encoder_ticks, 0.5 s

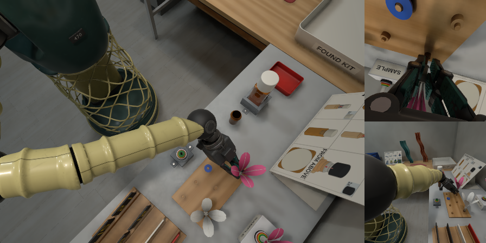R joints 104 19 60 94 54 58 -85, 908 33 63, 68 -1 -73, 2 100 1, 13. Torso joints 583. Camera 860 -122 784, -26 22 -94, 74 67 -5
3229,2263,2734,3121,2658,2708,1079,13,583

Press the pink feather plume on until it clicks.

3279,2358,2723,3251,2641,2631,988,0,583
